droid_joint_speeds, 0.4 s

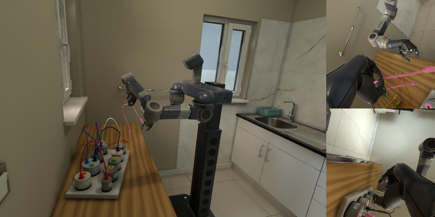R joints 99 48 -91 114 111 -84 -139, 346 -168 981, 60 58 -55, -69 72 0, 18, tips 15 24 124, 15 70 126, 7 43 74, -10 40 66, -21 39 60. L joints 0 95 -62 63 107 -87 -63, 459 -130 1171, 21 -15 -97, 57 82 0, 0, tips 18 -40 107, 19 -53 109, 6 -45 63, -10 -43 56, -22 -42 51. Torso joints 598. Base. Camera 602 1136 1504, -28 -92 -26, -96 27 6

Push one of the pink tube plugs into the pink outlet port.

[0.00, 0.00, 0.00, 0.00, 0.00, 0.00, 0.00, 0.81, 0.000, 0.000, 0.000, 0.000, 0.000, 0.000, 0.000, 0.000, 0.000, 0.000, 0.000, 0.000, 0.000, 0.000, 0.000, 0.00, 0.00, 0.00, 0.00, 0.00, 0.00, 0.00, 1.00, 0.000, 0.000, 0.000, 0.000, 0.000, 0.000, 0.000, 0.000, 0.000, 0.000, 0.000, 0.000, 0.000, 0.000, 0.000, 0.000, 0.000, 0.000, 0.000]
